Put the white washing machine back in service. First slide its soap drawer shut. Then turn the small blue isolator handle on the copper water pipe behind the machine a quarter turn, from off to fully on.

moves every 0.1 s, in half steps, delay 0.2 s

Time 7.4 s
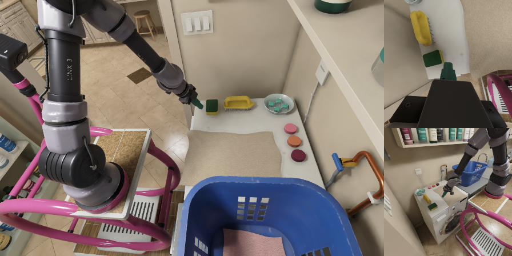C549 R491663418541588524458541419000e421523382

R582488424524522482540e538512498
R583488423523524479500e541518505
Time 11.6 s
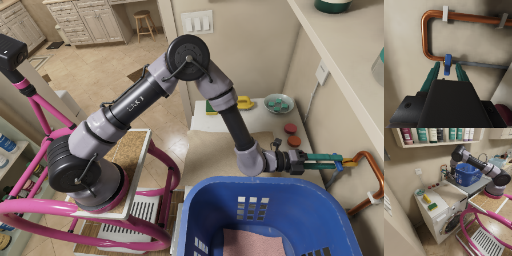C549 R595646327600500491500600500040e487566366

hold
hold
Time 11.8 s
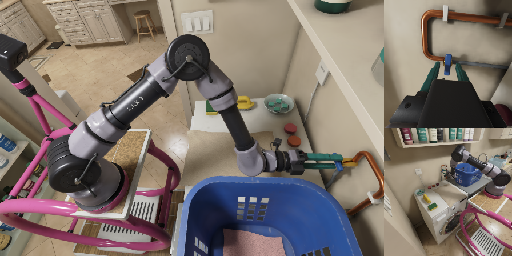C549 R595646327600500491500600500040e487566366

hold
hold
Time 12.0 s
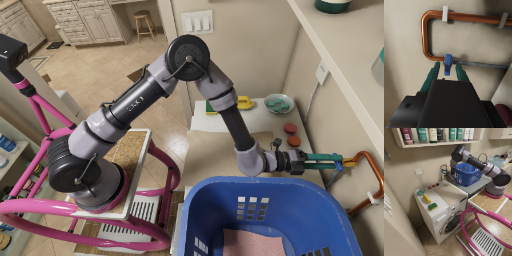C549 R595646327600500491500600500025e487566366

hold
R498498501497500499500
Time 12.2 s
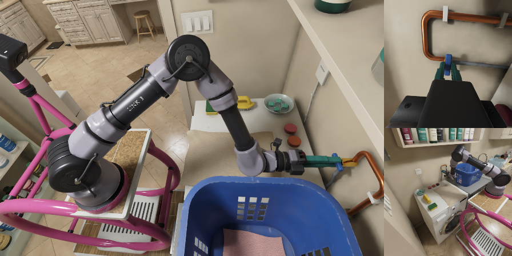C549 R595646327600500491500600500016e487566366

R498498501483500502500
R498498501465500503500
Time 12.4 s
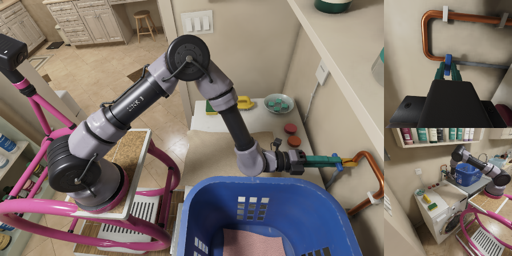C549 R595646327600500491500600500016e487566366

R498498501446500505500e489526542
R498498501430500506500e485538556
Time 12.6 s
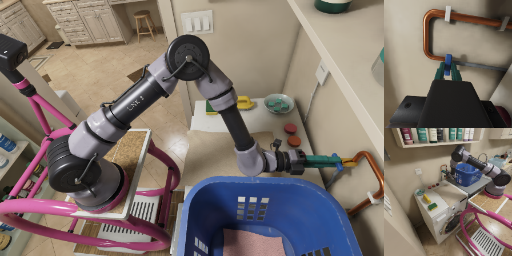C549 R595646327600500491499600492016e487566367

R498498501415500507500e481548565
R498498501405500509500e478558569
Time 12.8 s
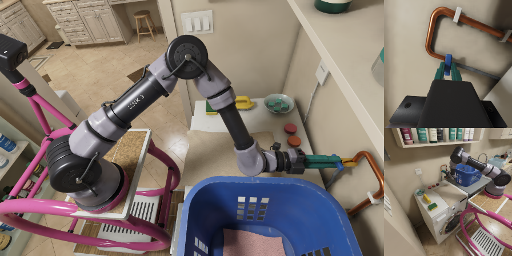C549 R595646327600500491497595470016e486569371

R498498501402500508500e475568568
R498498501402500508500e474574564
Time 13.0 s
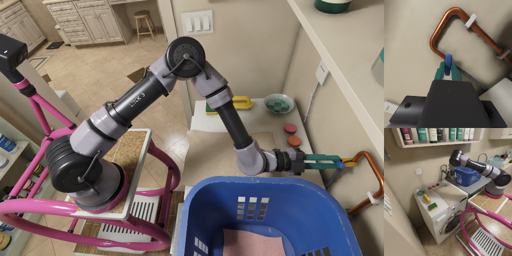C549 R595646327600500491494581441016e484574378

R498498501410500506500e476574556
R498498501421500506500e477570546
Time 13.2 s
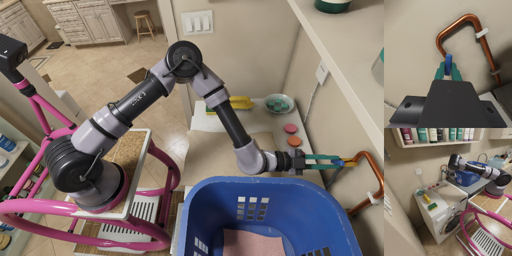C549 R595646327600501491492554416016e481581385

R498496501440500503500
R498496501458500502500
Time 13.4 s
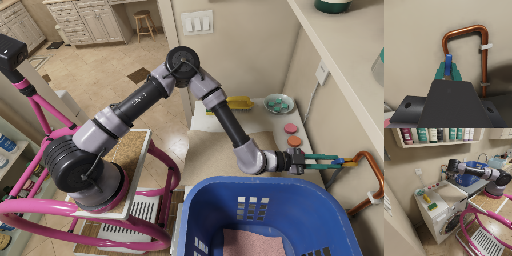C549 R595646327600501491491524403016e479588391

R498496501478500501500
hold
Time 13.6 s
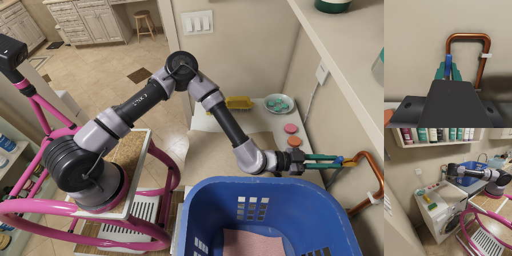C549 R595646326600501491491505401016e477594395

hold
R498496501497500499516
